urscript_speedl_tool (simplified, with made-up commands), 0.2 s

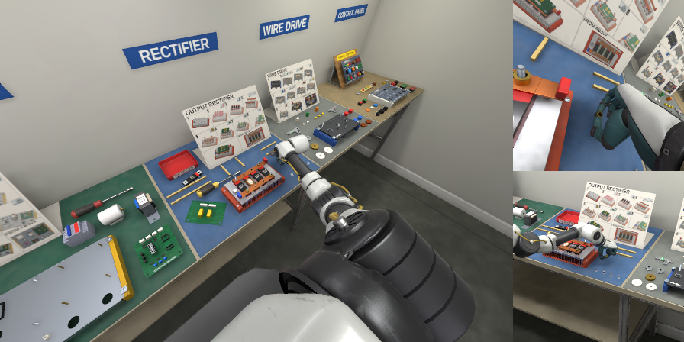R 114 679 672, -2 100 3, -34 -3 94, 2, tips 18 34 106, 18 58 108, 7 45 63, -10 43 56, -22 41 51. Base. Head -39 48. Camera 698, 0 75 67, 100 0 0

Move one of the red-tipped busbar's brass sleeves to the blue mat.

speedl(in_tool([0.002, 0.000, 0.072, 0.00, 0.00, 0.00]), a=5)
rq_move(255)
set_thumb([0.000, 0.000, 0.000])
set_index([0.000, 0.000, 0.000])
set_middle([0.000, 0.000, 0.000])
set_ring([0.000, 0.000, 0.000])
set_little([0.000, 0.000, 0.000])
set_base([0.000, 0.000, 0.00])
set_head([0.00, 0.00])
